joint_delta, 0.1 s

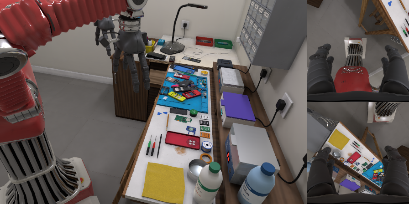R joints 16 140 12 92 -38 100 100, 399 -425 1142, 0 0 -100, 0 100 0, 126, tips 18 -74 147, 18 74 147, -18 74 147, -18 -74 147. L joints 128 4 -71 74 -68 115 -11, 469 -45 1099, 0 0 -100, 0 -100 0, 126, tips 18 74 147, 18 -74 147, -18 -74 147, -18 74 147. Torso joints 255. Camera 139 -928 1446, 47 66 -58, 84 -54 6

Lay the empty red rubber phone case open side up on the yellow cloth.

R500500500501500499501500 L499501500501500499500500
